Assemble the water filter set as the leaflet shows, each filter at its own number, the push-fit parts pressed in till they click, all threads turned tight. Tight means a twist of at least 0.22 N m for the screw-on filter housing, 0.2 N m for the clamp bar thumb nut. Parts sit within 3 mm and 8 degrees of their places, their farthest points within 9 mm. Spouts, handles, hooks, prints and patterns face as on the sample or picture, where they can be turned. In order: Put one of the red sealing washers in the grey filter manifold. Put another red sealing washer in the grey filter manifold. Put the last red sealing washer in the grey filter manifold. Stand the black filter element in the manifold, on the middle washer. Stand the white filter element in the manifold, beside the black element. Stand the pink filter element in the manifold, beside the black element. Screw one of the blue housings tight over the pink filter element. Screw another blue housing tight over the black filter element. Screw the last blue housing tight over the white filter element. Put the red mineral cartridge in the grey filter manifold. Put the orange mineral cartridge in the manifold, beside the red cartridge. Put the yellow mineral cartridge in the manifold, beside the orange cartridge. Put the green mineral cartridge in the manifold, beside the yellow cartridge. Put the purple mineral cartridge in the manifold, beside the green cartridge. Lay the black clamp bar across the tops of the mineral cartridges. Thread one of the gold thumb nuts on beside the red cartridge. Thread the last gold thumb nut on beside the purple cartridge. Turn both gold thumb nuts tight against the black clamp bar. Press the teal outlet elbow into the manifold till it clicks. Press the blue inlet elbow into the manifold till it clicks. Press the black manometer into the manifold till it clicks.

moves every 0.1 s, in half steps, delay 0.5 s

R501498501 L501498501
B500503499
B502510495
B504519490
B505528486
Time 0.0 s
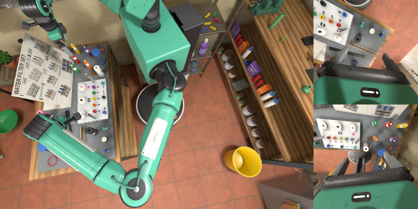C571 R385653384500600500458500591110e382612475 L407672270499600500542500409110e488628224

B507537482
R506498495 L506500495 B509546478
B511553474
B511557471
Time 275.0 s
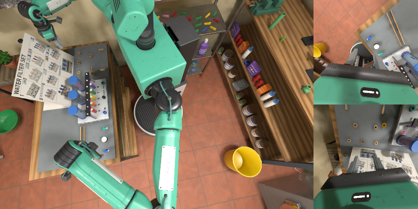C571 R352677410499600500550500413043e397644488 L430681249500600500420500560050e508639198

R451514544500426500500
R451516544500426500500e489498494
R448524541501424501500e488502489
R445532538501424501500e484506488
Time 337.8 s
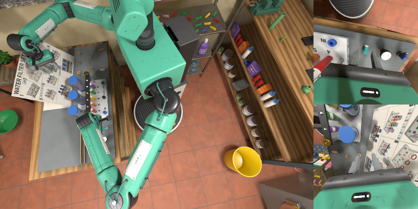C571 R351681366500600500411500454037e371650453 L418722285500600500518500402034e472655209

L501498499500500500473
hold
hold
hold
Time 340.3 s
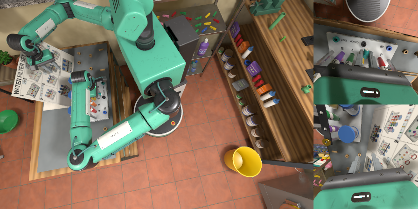C571 R351681366500600500411500454037e371650453 L410708339500600500518500402016e430652248

L500520518
L501512504
hold
L501500499
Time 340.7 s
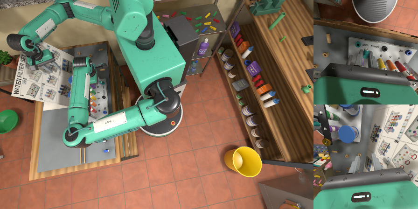C571 R351681367500600500411500454037e371650453 L406711361500600499518499402016e420655271

hold
L503498500
hold
hold
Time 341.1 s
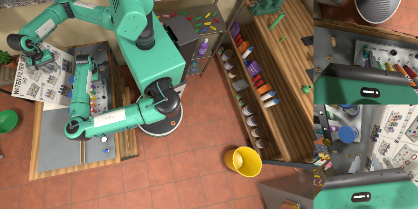C571 R351681366500600500411500454037e371650453 L406715365499600500518500402016e420656273

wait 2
L507504499500502500500
L507508499
L507510499501502499500
L504510499
L504514499
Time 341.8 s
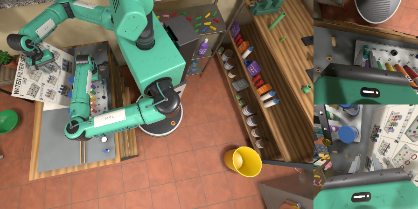C571 R351681366500600500411500454037e371650453 L406715365499600500518500402016e420656273

L503514500
L503508500
hold
hold
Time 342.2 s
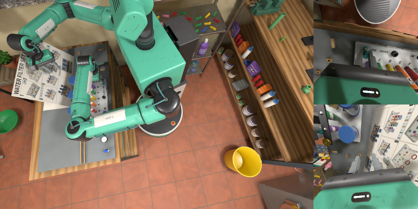C571 R351681366500600500411500454037e371650453 L407718365500600500516500401016e420658273

hold
hold
hold
hold
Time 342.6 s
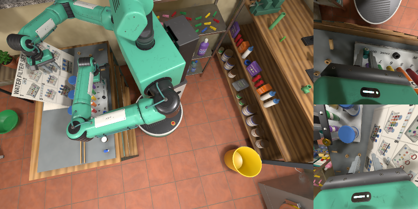C571 R351681366500600500411500454037e371650453 L407720365500600500516500401016e420659273

hold
L503506497
L503514497
L504518499
L504524499
L504526499
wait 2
L503532497
L503536497
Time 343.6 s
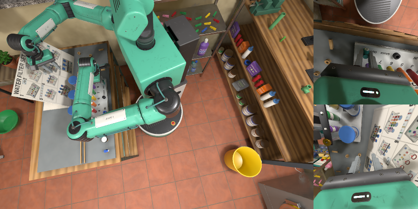C571 R352681366500600500411500454037e371650453 L407720365499600501516501401016e420659273

L503538497
L504536499
hold
hold
L504520499
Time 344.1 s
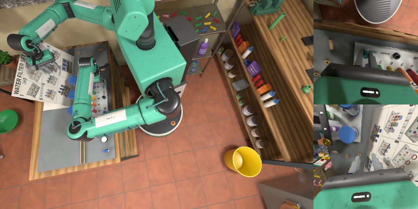C571 R351681366500600500411500454037e371651453 L407720365499600501516501401016e420659273

L504506499
L504498499
L504494499
hold
hold
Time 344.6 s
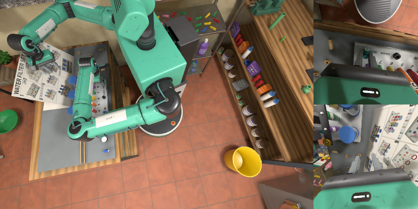C571 R351681366500600500411500454037e371651453 L406721365499600500516500401016e420659273

hold
hold
L504498499500500500500
hold
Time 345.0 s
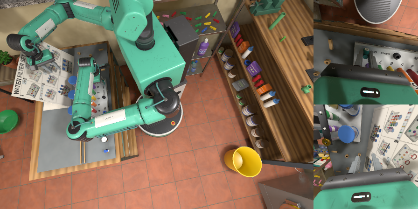C571 R351681366500600500411500454037e371651453 L406721365500600500516500401016e420659273

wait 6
L503498500500500500512
hold
hold
hold
L503494497
L503476497
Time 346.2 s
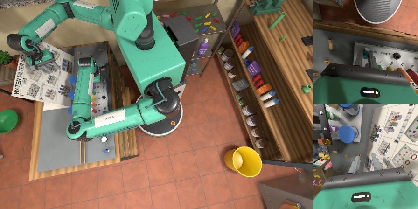C571 R351681366500600500411500454037e371650453 L406721365499600500516501401016e420659273

L504458496
L503444492
L505442482
L510452459
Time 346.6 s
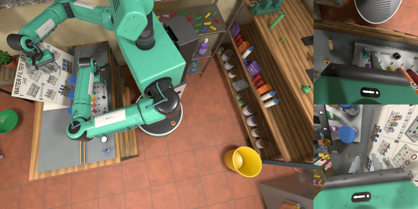C571 R351681366500600500411500454037e371650453 L407720365500600500516500401028e420659273

L514468437
L515478412
L519484398499500499506
L519490392
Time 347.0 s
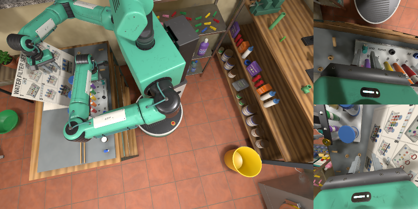C571 R351681366500600500411500454037e371650453 L407711364499600500516501401028e420655272

L519494392500498500500
L521496391
L520498389
L520500389
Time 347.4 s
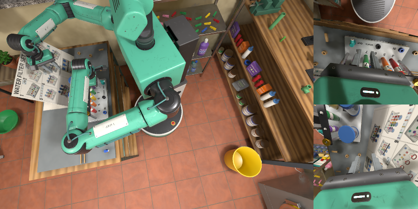C571 R351681366500600500411500454037e371650453 L409705349499600500516501401028e424650259

L519500392
L520502389
L521504391
L519506392
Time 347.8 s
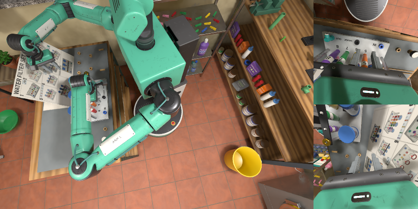C571 R351681366500600500411500454037e371650453 L413704322499600501517501401034e440649232

L519508392
L520510389
L519510392
L518514393
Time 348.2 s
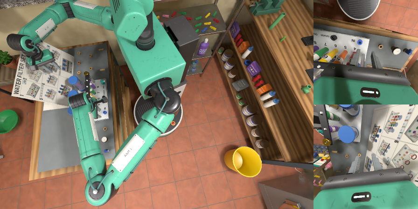C571 R351681366500600500411500454037e371650453 L416704301499600501517501401034e455648219

L518518396
L517522408
L515528423e559500488
L510534451
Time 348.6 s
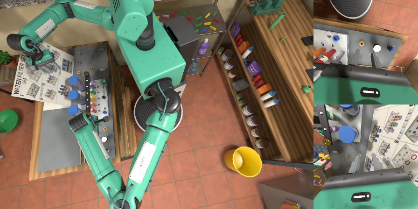C571 R351681366500600500411500454037e371650453 L420707274499600501517501401034e482648204

L506534471
L504530489
L501520499
R501498501 L501510501500498500500
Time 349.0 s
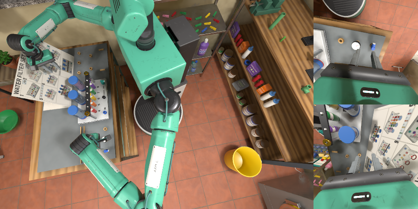C571 R351681366500600500411500454037e371650453 L423711256499600501517501401034e497649200

L503502500
hold
hold
hold
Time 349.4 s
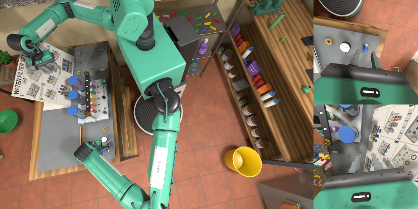C571 R351681366500600500411500454037e371650453 L424718250499600500517500401034e502650199

hold
L500498503
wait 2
L501504501
L499522501
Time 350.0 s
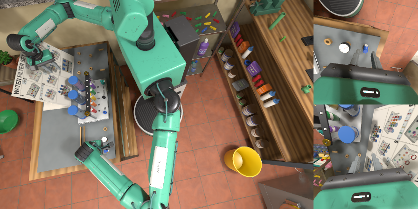C571 R351681366500600500411500454037e371650453 L424719250500600500518501402034e502651199

L497542503
L499540501
L501526501
L501510501
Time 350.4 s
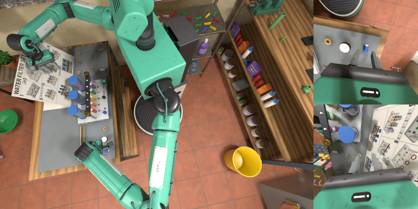C571 R351681366500600500411500454037e371650453 L424719250500600500518500402034e502651199

hold
hold
L501498501499500501473
hold
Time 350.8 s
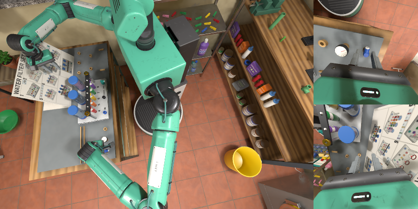C571 R351681366500600500411500454037e371650453 L423726250500600500518500402034e500654200

hold
hold
L503496503
L503482503
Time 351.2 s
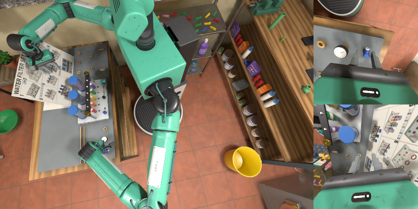C571 R351681366500600500411500454037e371650453 L423727250499600500518500402034e500655200

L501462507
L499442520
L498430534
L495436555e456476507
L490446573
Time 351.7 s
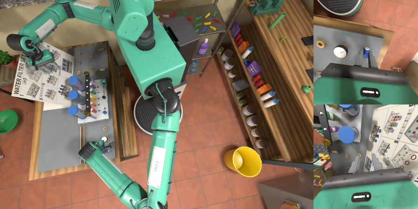C571 R351681366500600500411500454037e371650453 L423727250499600500518500402016e500655200

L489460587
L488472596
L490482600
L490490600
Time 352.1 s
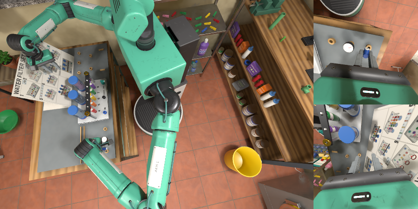C571 R351681366500600500411500454037e371650453 L423716254499600500518500402017e499651200

L490498600e407500545
L490504600e406504554
L488512596
L490520589
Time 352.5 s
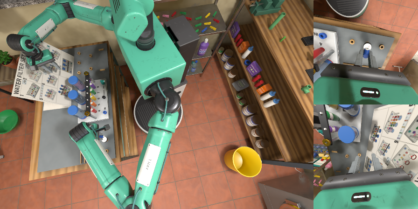C571 R351681366500600500411500454037e371650453 L420707275499600500518500402016e478649205

L494528572
L497530551
L500526527
L502518509
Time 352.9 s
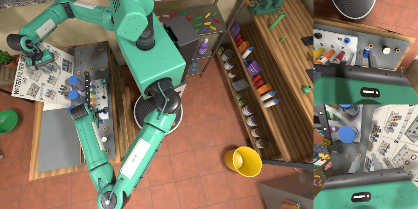C571 R351681366500600500411500454037e371650453 L417707297499600499518499402016e459650216

L503510500
hold
hold
hold
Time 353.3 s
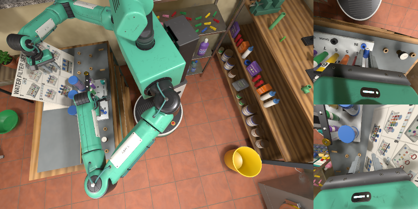C571 R351681366500600500411500454037e371650453 L416713310499600500518500402016e450654224

hold
hold
L503498497
L504498496
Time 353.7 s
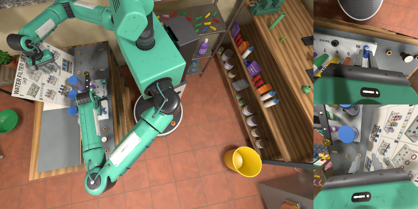C571 R351681366500600500411500454037e371650453 L416715311499600500518500402016e449656225

hold
hold
hold
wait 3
L501504501
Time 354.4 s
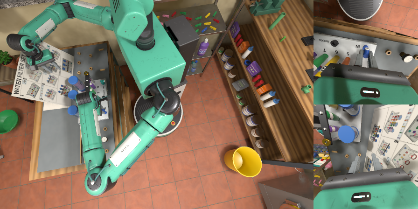C571 R351681366500600500411500454037e371650453 L416715311499600500518500402016e450656224

L501508501501498501500
L503512500
L501512499
L501512499
L503512500
L503508500
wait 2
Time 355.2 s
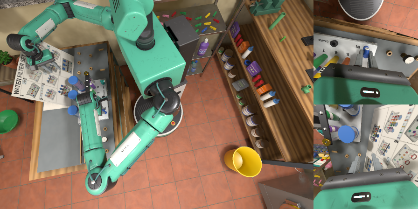C571 R351681366500600500411500454037e371650453 L416717311499600500519501402016e450657224

L503508500
L503516500
L503520500
L503528500
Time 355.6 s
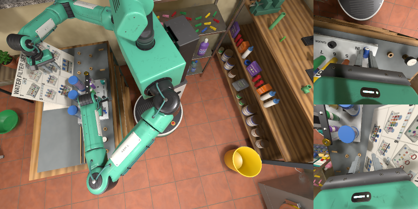C571 R351681366500600500411500454037e371650453 L416720311499600500519501402016e450659224

L503528500
hold
hold
hold
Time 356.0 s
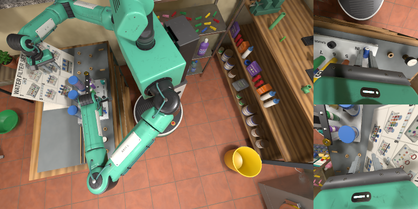C571 R351680366500600500411500454037e371650453 L416720311498600500519500402016e450659224

L503516500
L503506500
L503500500
L503496500
hold
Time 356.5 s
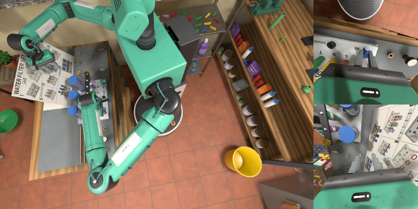C571 R351681366500600500411500454037e371650453 L416720311498600500519500402016e450659224

hold
hold
hold
L503496500500500500512
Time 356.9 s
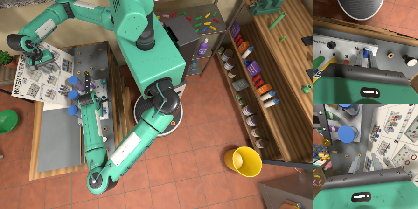C571 R351681366500600500411500454037e371651453 L416720311499600500519501402016e450659224

hold
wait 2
L501490499
L501472499
L502456496
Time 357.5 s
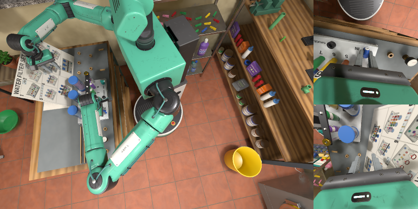C571 R351681366500600500411500454037e371650453 L416720311499600500519500402022e450659224

L505444490
L506444473
L507456451
L511472428
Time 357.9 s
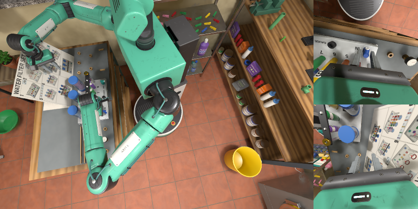C571 R351681366500600500411500454037e371650453 L416719311499600500519500402028e450659224

L514484407
L515498396499502499524
L515510393e591494452
L516520403e586496459
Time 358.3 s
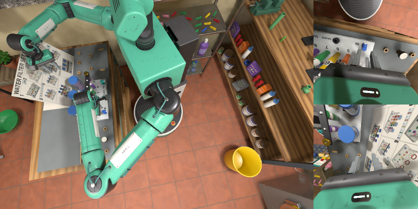C571 R351681366500600500411500454037e371650453 L416708308499600500519500402028e451652222

L513530412
L508538431
L507544454
L507542475
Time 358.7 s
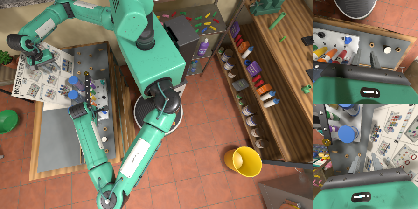C571 R351681366500600500411500454037e371650453 L418705290499600500518500402034e468649210

L503530492500500500500
L501516499
L501506501
hold
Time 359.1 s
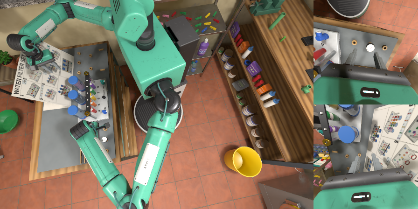C571 R351681366500600500411500454037e371651453 L420712270499600500518500402052e486651203

hold
hold
hold
hold
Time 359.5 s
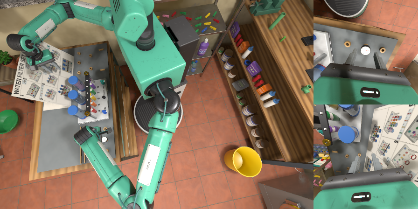C571 R351681366500600500411500454037e371651453 L421718267500600500518500402052e487653203

L503498503
hold
L501498501
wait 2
L501524499
L501548499
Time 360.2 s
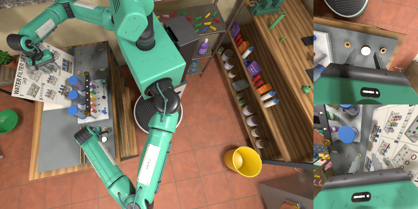C571 R351681366500600500411500454037e371651453 L420718268500600500518500402052e487653203

L500546500
L500530500
L503512500
L504502502
hold
L503500500500500500470
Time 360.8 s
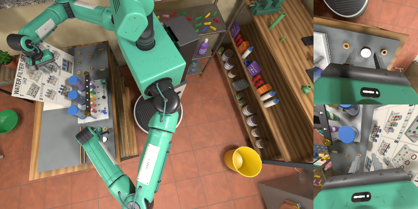C571 R351681366500600500411500454037e371651453 L420724268500600500518500402052e487656203

hold
hold
hold
L501496501
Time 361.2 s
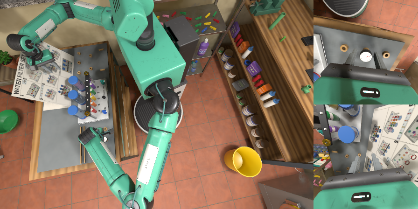C571 R351681366500600500411500454037e371651453 L420728268500600500518500402052e487658203

L501482501
L500462506
L499444517
L497430532
L494432556e449474515
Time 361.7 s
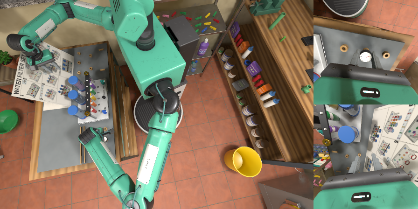C571 R351681366500600500411500454037e371651453 L420728267500600500518500402034e487658203

L491444575e432474523
L487456588
L488468596
L488474598
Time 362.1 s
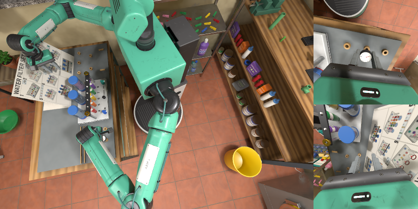C571 R351681366500600500411500454037e371651453 L420721269500600500518500402034e486655203

L490482600
L490488600
L488494601
L488500601
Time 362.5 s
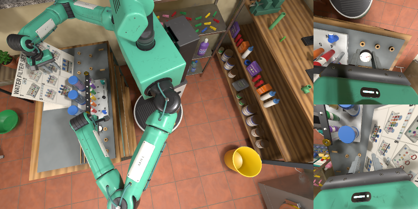C571 R351681366500600500411500454037e371651453 L418708286500600500518500402034e467650211

L490508600
L490518594
L492526585
L495534566
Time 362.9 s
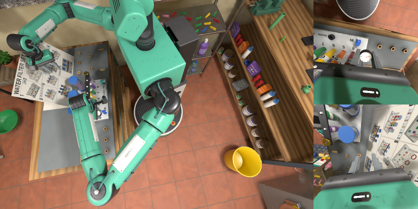C571 R351681366500600500411500454037e371651453 L415704308500600500518500402034e448650224

L496538546
L499532523
L502520509
L503510500
